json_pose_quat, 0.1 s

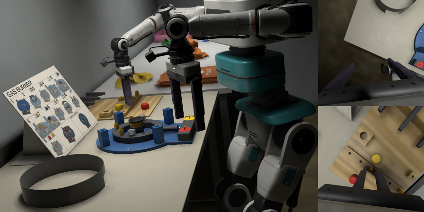R 427 -432 37, 0 0 -100, 0 -100 0, 30. L 449 410 177, 0 0 -100, 5 -100 0, 128. Base. Camera 867 1586 587, -26 -92 -28, -94 31 -14
{"right": {"position": [0.427, -0.432, 0.037], "rotation": [0.001, -1.000, -0.002, 0.000], "gripper": 0.030}, "left": {"position": [0.449, 0.410, 0.177], "rotation": [0.001, 1.000, 0.026, 0.000], "gripper": 0.128}, "base": [0.000, 0.000, 0.000]}

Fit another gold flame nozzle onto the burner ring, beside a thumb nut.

{"right": {"rotation": [0.001, -1.000, -0.002, -0.004], "gripper": 0.000}}
